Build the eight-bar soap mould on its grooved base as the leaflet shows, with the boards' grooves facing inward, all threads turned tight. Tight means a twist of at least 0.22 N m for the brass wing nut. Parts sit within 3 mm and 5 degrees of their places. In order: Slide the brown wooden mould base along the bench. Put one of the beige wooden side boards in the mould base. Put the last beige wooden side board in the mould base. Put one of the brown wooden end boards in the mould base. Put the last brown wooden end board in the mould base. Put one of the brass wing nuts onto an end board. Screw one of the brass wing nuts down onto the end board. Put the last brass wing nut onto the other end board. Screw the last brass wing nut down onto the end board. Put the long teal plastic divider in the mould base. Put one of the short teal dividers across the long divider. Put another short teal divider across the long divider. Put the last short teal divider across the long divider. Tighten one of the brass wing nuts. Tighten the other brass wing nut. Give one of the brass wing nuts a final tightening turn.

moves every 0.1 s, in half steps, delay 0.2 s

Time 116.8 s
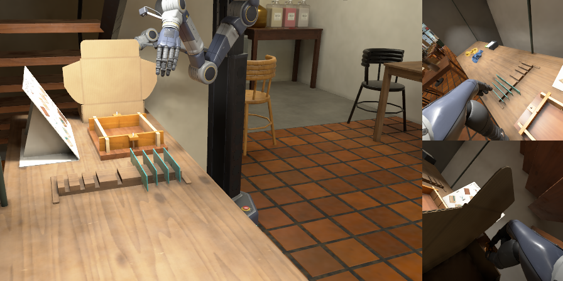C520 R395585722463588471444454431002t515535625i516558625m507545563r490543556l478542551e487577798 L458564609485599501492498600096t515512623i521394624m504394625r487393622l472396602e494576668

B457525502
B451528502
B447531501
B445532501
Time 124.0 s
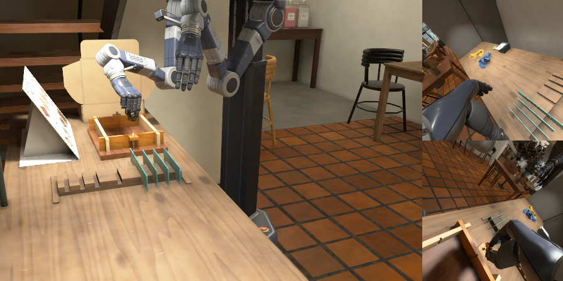C520 R432608606499600493578496437002t515535624i516558625m507545562r490543556l478542551e457584676 L478564557484599500491498600096t515512623i521394624m504394625r487393622l472396602e513576618

R503522497
hold
hold
hold
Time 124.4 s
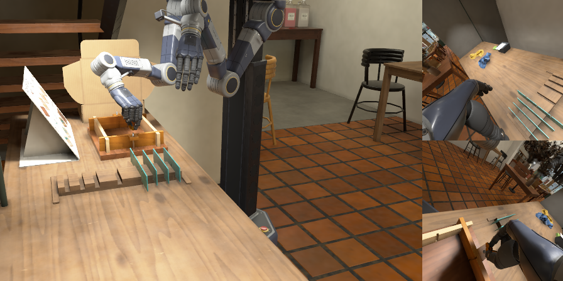C520 R433614602501600500584500445002t515535624i516558625m507545562r490543556l478542551e454581671 L478563558484599500491498600096t515512623i521394624m504394625r487393622l472396602e512576618

R501506501
R501512501
R501512501
R500508500
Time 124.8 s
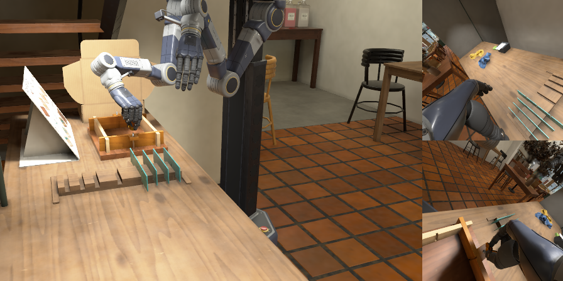C520 R433615602501600500584499445002t515535624i516558625m507545562r490543556l478542551e454581671 L478563558484599500491498600096t515512623i521394624m504394625r487393622l472396602e513576618

R501506501
R501504501
R501504501
hold
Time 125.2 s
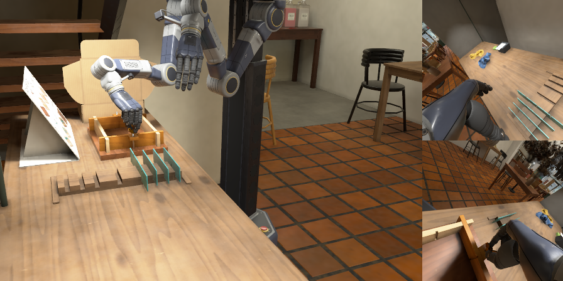C520 R433617602501600500584499445002t515535624i516558625m507545562r490543556l478542551e454581672 L478563558484599500491498600096t515512623i521394624m504394625r487393622l472396602e512576618

R501500501
hold
R503500503
R502502504
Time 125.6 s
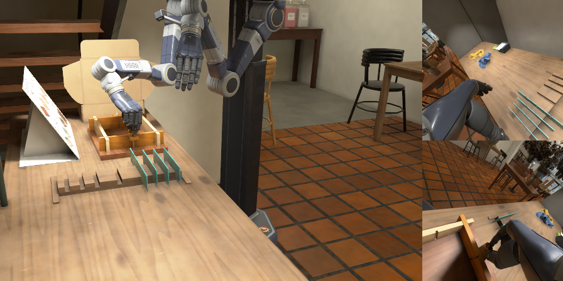C520 R433618602501600500584499445002t515535624i516558625m507545562r490543556l478542551e454581672 L478563558484599500491498600096t515512623i521394624m504394625r487393622l472396602e512576618

R500502503
R500502500
hold
R501500501
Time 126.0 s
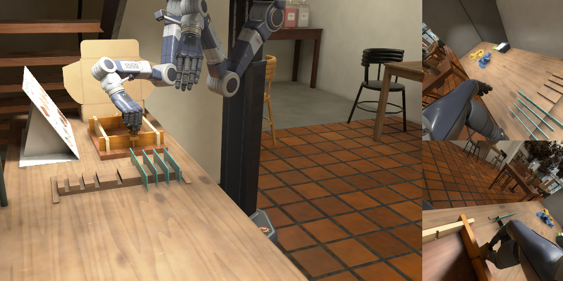C520 R433618602501600500584499445002t515535624i516558625m507545562r490543556l478542551e454582672 L478563558484599500491498600096t515512623i521394624m504394625r487393622l472396602e512576618

hold
hold
R501500501
R501504501
R501504501
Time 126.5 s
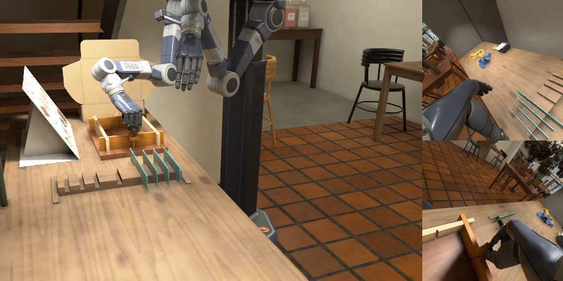C520 R433619602501600500584499445002t515535624i516558625m507545562r490543556l478542551e454582672 L478563558484599500491498600096t515512623i521394624m504394625r487393622l472396602e512576618

R501504501500508500500
R501504501501542501500
R501504501501580501500
R500504503500600500500
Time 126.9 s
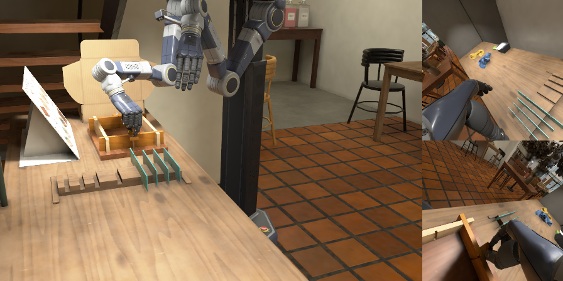C520 R433619602501600500580499440002t515535624i516558625m507545562r490543556l478542551e454582672 L478563558484599500491498600096t515512623i521394624m504394625r487393622l472396602e512576618

R500504503500604500500
R500504503500602500500
R500504503500602500500t506512497i502491497
R497502503501602501500
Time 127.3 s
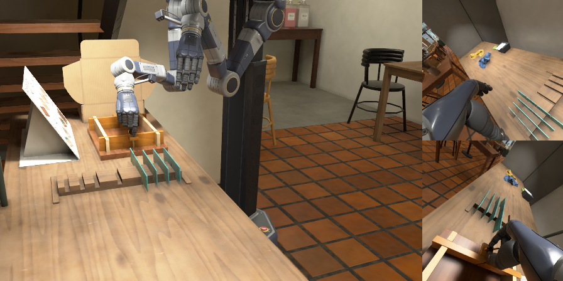C520 R433619602501600500520500402001t511535624i516557625m507545562r490543556l478542551e465590685 L478563558484599500491498600096t515512623i521394624m504394625r487393622l472396602e513576618

R499502504500600503500
R499504504500600503500
R500502503500598500500e529492478
R500502503499564501500t507511497i500490497
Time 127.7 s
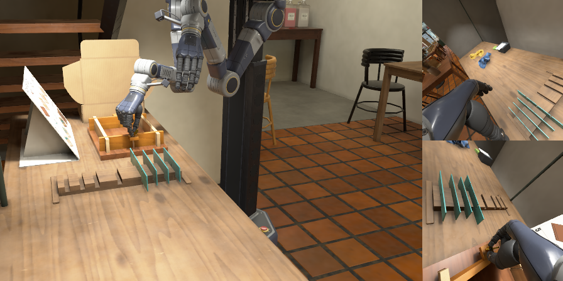C520 R433619602500600500448500415001t512536624i517558625m507545562r490543556l478542551e471593694 L478563558484599500491498600096t515512623i521394624m504394625r487393622l472396602e512576618

R500502503500526503500
Rt508511496
hold
Rt505510497i501492497
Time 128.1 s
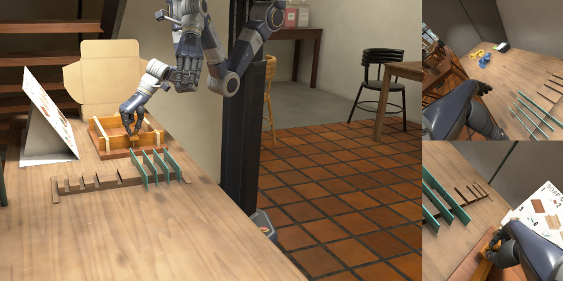C520 R433619602500600499420499440001t513535624i516558625m507545562r490543556l478542551e475592691 L478563557484599500491498600096t515512623i521394624m504394625r487393622l472396602e512576618

Rt501504499i500497499
Rt499500500i500501500
Rt499498500i500502500
Rt500497500i500503500
Rt500496500i499504500
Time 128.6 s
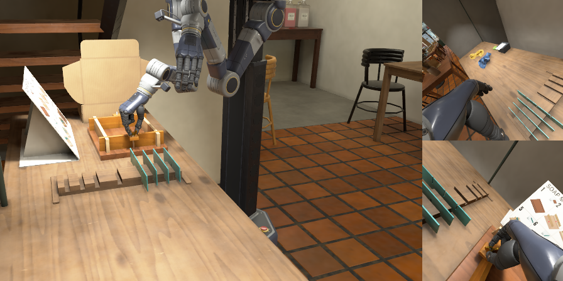C520 R433619602499600500420499441003t513534624i516559625m507545562r490543556l478542551e475592691 L478563558484599500491498600096t515512623i521394624m504394625r487393622l472396602e512576618

Rt501490500i499511500m500500502r500500503l500499501
Rt501486500i499514500m500499507r500498506l501497503
Rt502489500m500499505r500499503l501497504
Ri500505500m499499508r500498504l501499505
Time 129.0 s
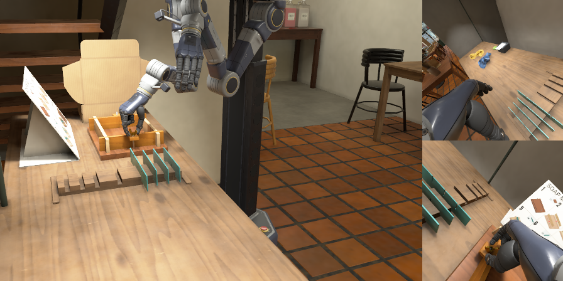C520 R433620602499600500419500441015t513526624i515568625m507545564r490543558l478541552e475592691 L478563558484599500491498600096t515512623i521394624m504394625r487393622l472396602e512576618

Rr500498504l500500504
Rm500500505
Rm500500502r500500502l500500502
R509490508r500501502
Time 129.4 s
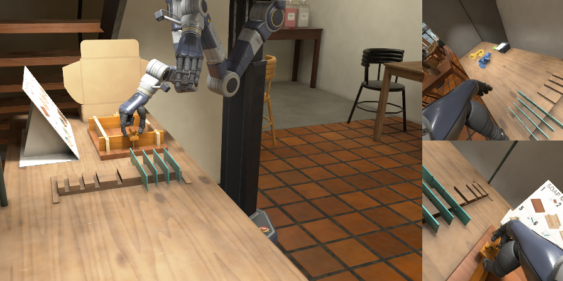C520 R433620602499600500419499441027t515518624i515576625m506544573r490540564l479539558e475592691 L478563558484599500491498600096t515512623i521394624m504394625r487393622l472396602e512576618

R516482515
R510486521
R501494525
R501500528
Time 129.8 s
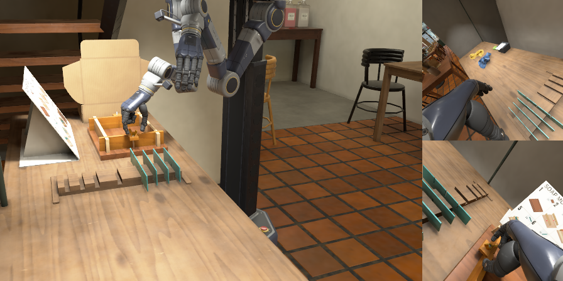C520 R435618604499600500419499441027t515518624i515576625m506544574r490541566l478539559e475592692 L478563558484599500491498600096t515512623i521394624m504394625r487393622l472396602e512576618

R508500530
R516500526501500499500
R525500521
R530500509i500496499
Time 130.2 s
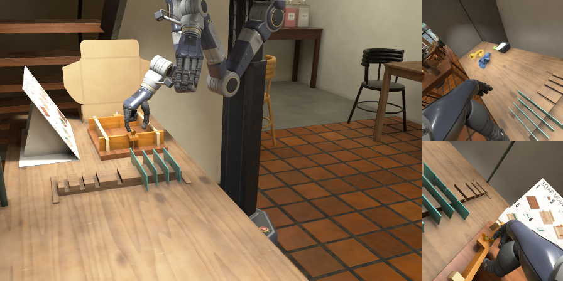C520 R435617609499600500419499441028t515518624i515578626m506544574r490541566l478539559e474594697 L478564557484599500491498600096t515512623i521394624m504394625r487393622l472396602e512576618

R531500496i500495499
R527500487i501494499
R522498480i501494500
R513498471
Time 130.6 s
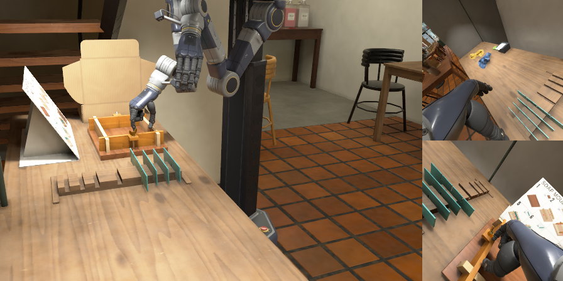C520 R441618610500600500419500441028t515518624i514578625m506544574r490541566l478539559e474594699 L478563558484599500491498600096t515512623i521394624m504394625r487393622l472396602e512576618

R505498469i502496500
R492498470
R482500475i501502501
R474500484i500504501
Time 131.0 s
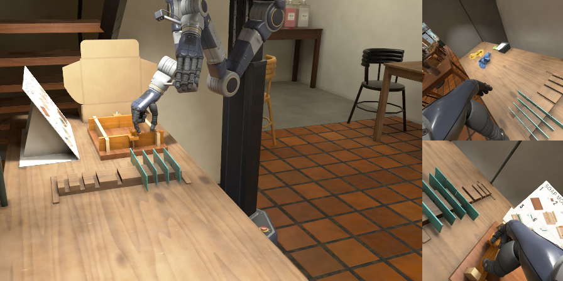C520 R443617605500600500419500441025t515518624i515571625m506543574r490541566l478539559e476593695 L478563558484599500491498600096t515512623i521394624m504394625r487393622l472396602e512576618

R470500494i500506501
R470500508i499506501
R474500516i499507500
R481498526i499506500
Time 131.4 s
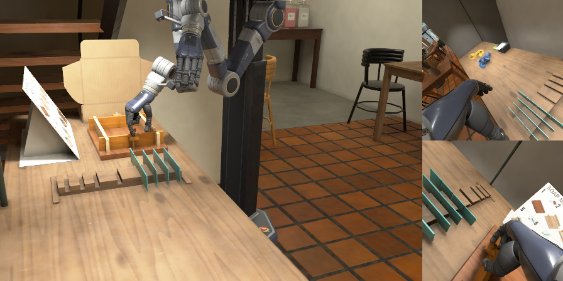C520 R438618601500600500420500440025t515518624i516572625m506544574r490541566l478539559e476592690 L478564557484599500491498600096t515512623i521394624m504394625r487393622l472396602e513576618

R489498531i498505500
R498500534
R508500532
R519500526i499498500
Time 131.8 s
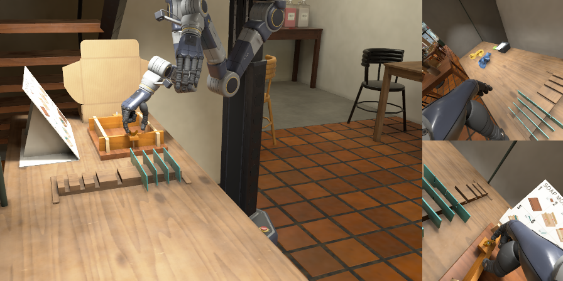C520 R434618606500600500420500440029t515518624i515579626m506544574r490541566l478539559e474593694 L478563557484599500491498600096t515512623i521394624m504394625r487393622l472396602e512576618

R526500519i500496500
R530500509i500495499
R531500496i500493499
R527500487i501493499
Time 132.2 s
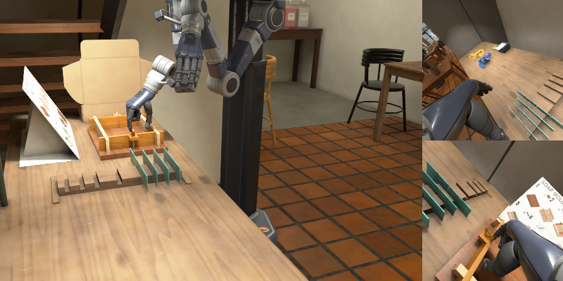C520 R438618611500600500419500441030t515518624i514581626m506544574r490541566l478539559e474594699 L478563558484599500491498600096t515512623i521394624m504394625r487393622l472396602e512576618

R522498480i501493500
R515498473i502493500
R505498469
R494498469i502495500
